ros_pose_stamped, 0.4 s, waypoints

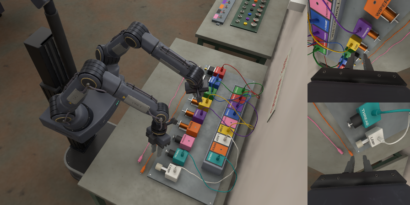R 530 -165 141, 8 -32 -94, 92 -35 19, 25. L 592 211 175, 9 34 -94, -89 -39 -23, 25. Base. Camera 762 -675 1262, -26 54 -80, 90 43 0
right_pose: {position: {x: 0.5302, y: -0.1650, z: 0.1408}, orientation: {x: 0.820, y: 0.548, z: -0.058, w: 0.156}}
right_gripper: {position: 0.0252}
left_pose: {position: {x: 0.5919, y: 0.2115, z: 0.1746}, orientation: {x: -0.833, y: 0.524, z: 0.054, w: 0.170}}
left_gripper: {position: 0.0252}
base: {forward: 0.0000, left: 0.0000, turn_left: 0.000}

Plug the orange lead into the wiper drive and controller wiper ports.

right_pose: {position: {x: 0.5020, y: -0.1854, z: 0.0912}, orientation: {x: 0.722, y: 0.611, z: -0.213, w: 0.247}}
left_pose: {position: {x: 0.5255, y: 0.3146, z: 0.1037}, orientation: {x: -0.723, y: 0.606, z: 0.211, w: 0.255}}
base: {forward: -0.0001, left: 0.0000, turn_left: 0.000}
